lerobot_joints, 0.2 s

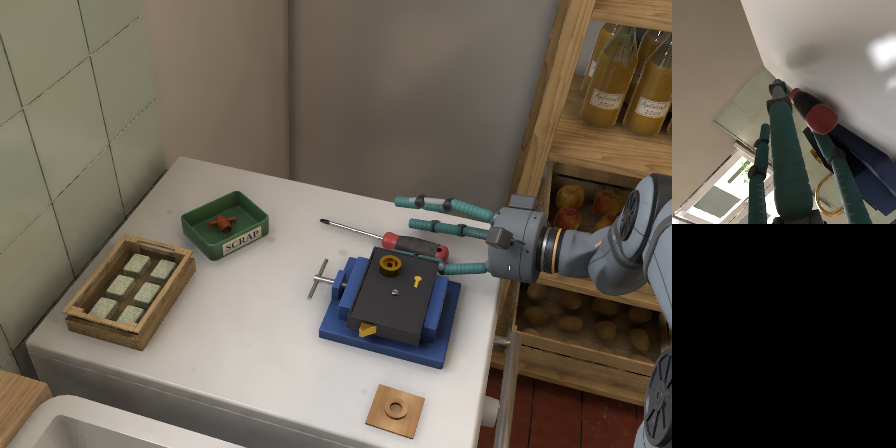R joints 26 64 98 52 65 90 -86, 484 -544 47, 97 -15 -21, -21 3 -98, 76. Torso joints 841. Camera 395 222 714, 19 -73 -66, -96 -29 4
{"j1.pos": 26.2, "j2.pos": 64.2, "j3.pos": 97.9, "j4.pos": 51.8, "j5.pos": 64.8, "j6.pos": 89.6, "j7.pos": -85.5, "grip.pos": 60, "t1.pos": 840.9}

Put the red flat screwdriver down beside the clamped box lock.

{"j1.pos": 21.7, "j2.pos": 70.3, "j3.pos": 91.8, "j4.pos": 58.0, "j5.pos": 62.9, "j6.pos": 90.7, "j7.pos": -85.7, "grip.pos": 70, "t1.pos": 841.3}
